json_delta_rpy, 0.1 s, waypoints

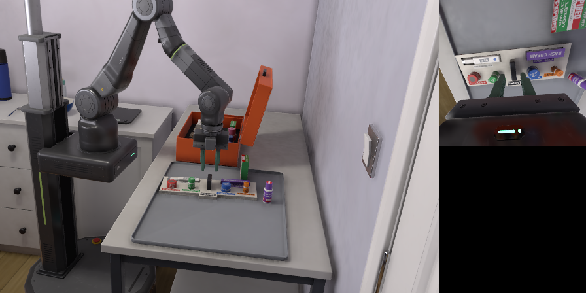R 538 -173 919, 0 0 -100, 99 16 0, 33. Camera 800 -1412 1511, -17 91 -38, 98 21 6

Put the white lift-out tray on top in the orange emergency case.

{"arm": {"position": {"x": 0.0, "y": 0.0, "z": -6.0}, "rotation": {"roll": 0.0, "pitch": -0.2, "yaw": 0.9}}}
